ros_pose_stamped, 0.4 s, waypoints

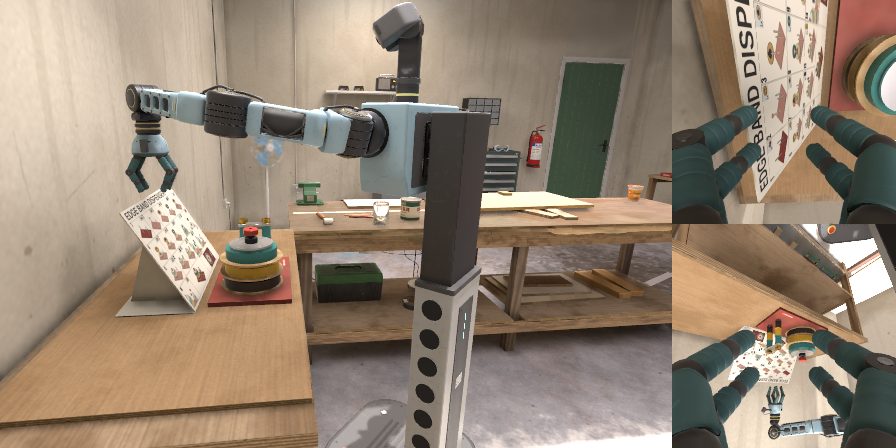R 388 -333 1167, 7 67 -74, -99 11 0, 46, tips 19 -31 131, 19 31 131, -19 30 131, -19 -31 131. L 535 469 1137, -1 -1 -100, -74 -68 1, 42, tips 19 29 131, 19 -29 131, -19 -29 131, -19 28 131. Base. Camera -480 1018 1322, 58 -77 -26, -80 -60 2
right_pose: {position: {x: 0.3883, y: -0.3333, z: 1.1666}, orientation: {x: -0.622, y: 0.696, z: 0.241, w: 0.266}}
right_gripper: {position: 0.0457}
right_thumb: {thumb_x: 0.0188, thumb_y: -0.0310, thumb_z: 0.1307}
right_index: {index_x: 0.0186, index_y: 0.0309, index_z: 0.1309}
right_middle: {middle_x: -0.0186, middle_y: 0.0305, middle_z: 0.1309}
right_ring: {ring_x: -0.0186, ring_y: -0.0306, ring_z: 0.1311}
left_pose: {position: {x: 0.5345, y: 0.4686, z: 1.1367}, orientation: {x: 0.915, y: -0.402, z: -0.001, w: 0.006}}
left_gripper: {position: 0.0424}
left_thumb: {thumb_x: 0.0188, thumb_y: 0.0293, thumb_z: 0.1310}
left_index: {index_x: 0.0186, index_y: -0.0293, index_z: 0.1306}
left_middle: {middle_x: -0.0186, middle_y: -0.0285, middle_z: 0.1306}
left_ring: {ring_x: -0.0186, ring_y: 0.0281, ring_z: 0.1306}
base: {forward: 0.0000, left: 0.0000, turn_left: 0.000}

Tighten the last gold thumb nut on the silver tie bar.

right_pose: {position: {x: 0.3885, y: -0.3328, z: 1.1668}, orientation: {x: -0.622, y: 0.696, z: 0.241, w: 0.265}}
right_gripper: {position: 0.0458}
right_thumb: {thumb_x: 0.0189, thumb_y: -0.0308, thumb_z: 0.1307}
right_index: {index_x: 0.0186, index_y: 0.0308, index_z: 0.1310}
right_middle: {middle_x: -0.0186, middle_y: 0.0302, middle_z: 0.1305}
right_ring: {ring_x: -0.0186, ring_y: -0.0306, ring_z: 0.1312}
left_pose: {position: {x: 0.5219, y: 0.5268, z: 1.1265}, orientation: {x: 0.922, y: -0.387, z: -0.003, w: 0.001}}
left_gripper: {position: 0.0420}
left_thumb: {thumb_x: 0.0188, thumb_y: 0.0292, thumb_z: 0.1310}
left_index: {index_x: 0.0186, index_y: -0.0297, index_z: 0.1307}
left_middle: {middle_x: -0.0186, middle_y: -0.0286, middle_z: 0.1305}
left_ring: {ring_x: -0.0186, ring_y: 0.0276, ring_z: 0.1307}
base: {forward: 0.0000, left: -0.0001, turn_left: 0.000}
